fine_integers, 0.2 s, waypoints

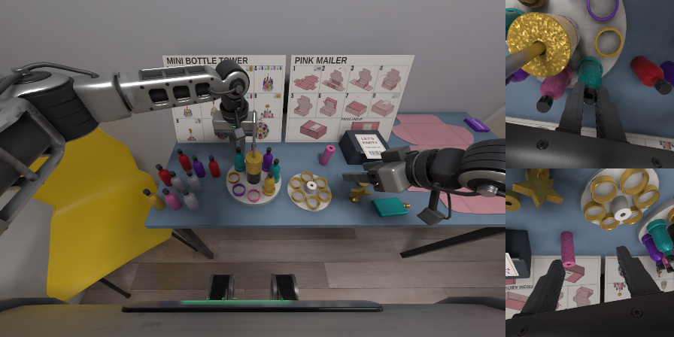R 365 -267 144, 55 28 -79, -45 89 0, 61. L 477 43 110, 0 0 -100, 5 100 0, 15. Base. Head 0 53. Camera 115 0 487, 61 0 -80, 0 -100 0
36532,-26724,14413,-5795,24209,1973,6079,47653,4328,10993,758,31405,-14,1452,0,0,0,-17,9193

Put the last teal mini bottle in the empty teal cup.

36523,-26727,14419,-5796,24206,1974,6079,47660,4340,10839,758,31394,-29,3152,0,2,1,-16,9189
